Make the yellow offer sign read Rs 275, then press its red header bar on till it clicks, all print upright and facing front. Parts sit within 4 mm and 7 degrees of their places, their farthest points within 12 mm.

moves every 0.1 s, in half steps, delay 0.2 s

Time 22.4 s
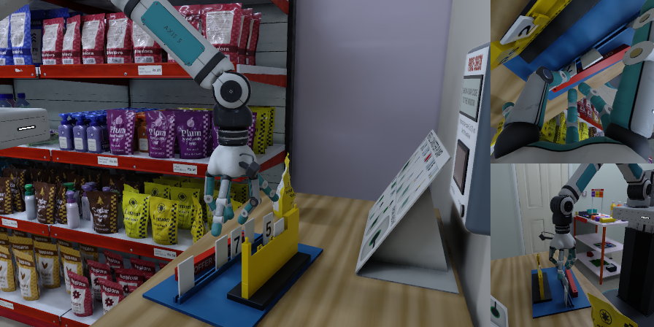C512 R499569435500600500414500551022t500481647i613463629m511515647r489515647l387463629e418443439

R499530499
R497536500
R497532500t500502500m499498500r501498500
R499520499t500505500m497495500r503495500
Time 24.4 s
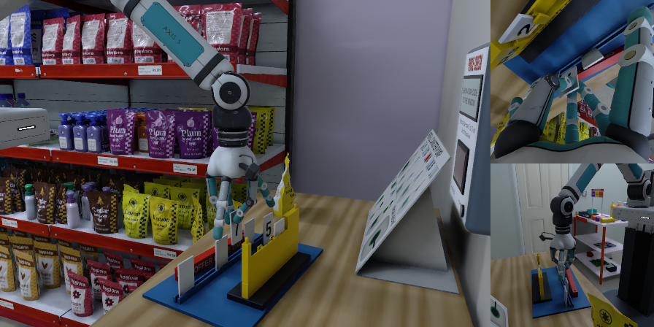C512 R499568435500600500414500552002t500492646i603466637m506507648r494507648l399467639e418442439

R499480499i495502503l504502502
R499492499l504501502
Rl504502502
Ri497501501
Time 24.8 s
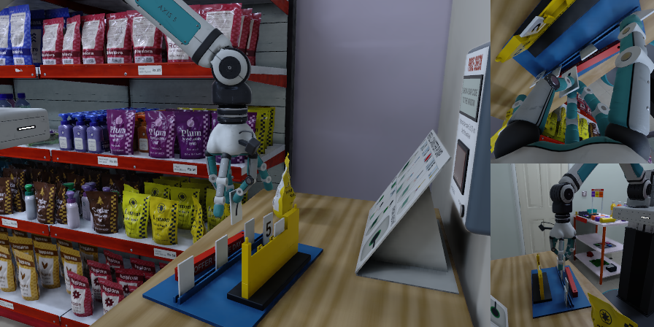C512 R499559435500600500414500552002t500492646i597468642m506507648r494507648l407469643e414438439

hold
Ri497501501
R497498497501502499500i497501502
R499498496501508499500
R501496493500524500500
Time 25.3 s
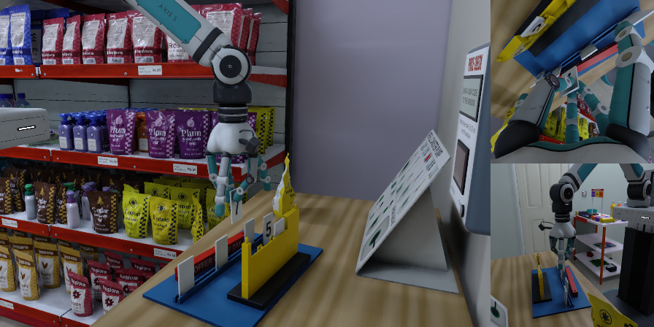C512 R499558435500600500414500552002t500492646i591470644m506507648r494507648l410471645e414438439

R504496490500540500500
R508496486500560500500
R510494481501574501500
R511494480501582501500
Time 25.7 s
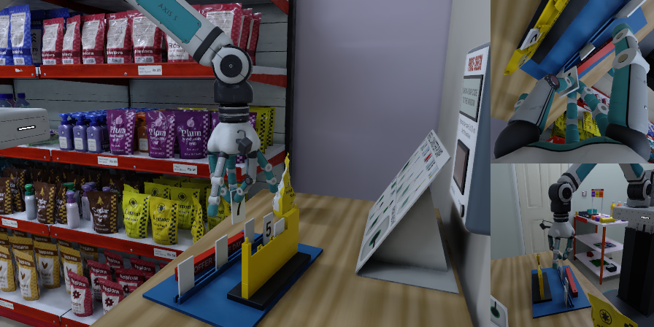C512 R500558434501600501429500570002t500492646i590471645m506507648r494507648l410471645e414438438

R512494479501588501500
R511494480503590500500
R511492480501590499500
R511492480501590499500
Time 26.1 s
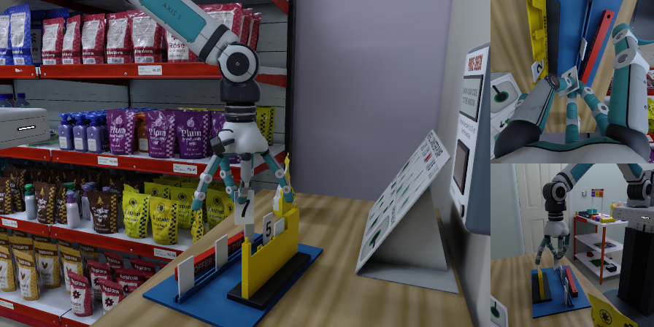C512 R503557429500600501485499599002t500492646i590471645m506507648r494507648l410471645e416440436

R511494480501588499500
R512494479501588499500
R514494480501590499500
R513494481501590499500
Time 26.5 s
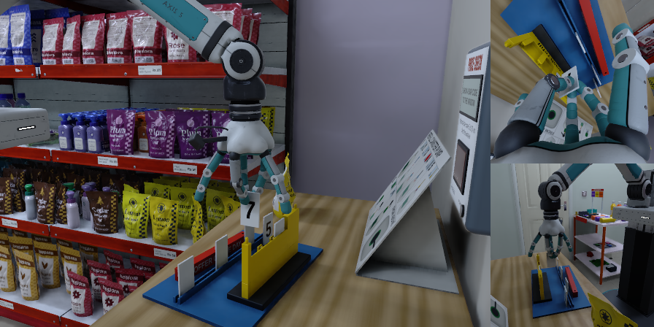C512 R506556425502600502550498586002t500492646i590471645m506507648r494507648l410471645e417441434

R511494480501590499500
R511492480501590499500
R511492480501588499500
R511494480500586497500
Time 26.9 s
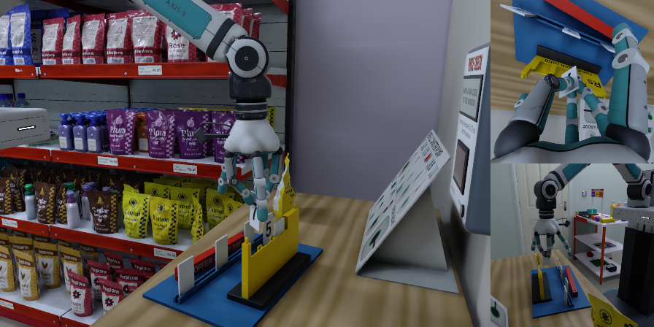C512 R509555421504600500594496534002t500492646i590471645m506507648r494507648l410471645e418443433

R511496480500584497500
R510500484500572497500
R507502487500556497500
R503504491500536500500
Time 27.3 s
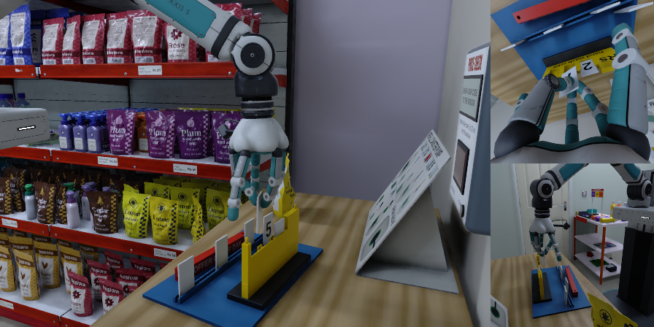C512 R512555417505600498596495471002t500492646i590471645m506507648r494507648l410471645e419445431

R500502494500520500500
R500502497
R499500499500502500500
R497500500
